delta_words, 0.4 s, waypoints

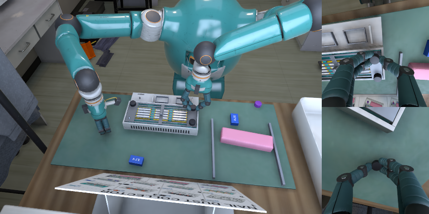R -237 694 504, 0 100 0, 33 0 -94, 14, tips 0 -16 145, 12 15 147, -12 16 147. L 102 650 556, -7 100 -3, 95 6 -30, 11, tips 0 15 145, 12 -12 147, -12 -14 146. Base. Camera 1519, -3 76 65, 100 3 0

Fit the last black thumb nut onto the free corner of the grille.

R right 1 up 1 close 14t500515494i500489496m500489496 L right 0 tipaway 0 close 11t500484493i500512496m500516493 B500500500
